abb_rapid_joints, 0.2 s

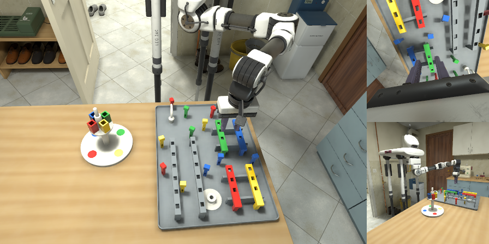R joints -58 101 82 99 78 97 138, 745 65 172, -1 0 -100, 0 -100 0, 35. Torso joints 659. Base. Camera 1188 -162 761, -62 10 -78, 10 99 5
MoveAbsJ [-57.6,100.5,82.0,98.5,78.1,96.6,137.8], vmax, fine, tool0;
g_MoveTo 34.8;
Set_torso [658.7];
Set_base [0.0,0.0,0.0];

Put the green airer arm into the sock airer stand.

MoveAbsJ [-57.8,99.5,83.2,99.3,79.5,95.3,137.5], vmax, fine, tool0;
Set_base [0.0,-0.1,0.0];
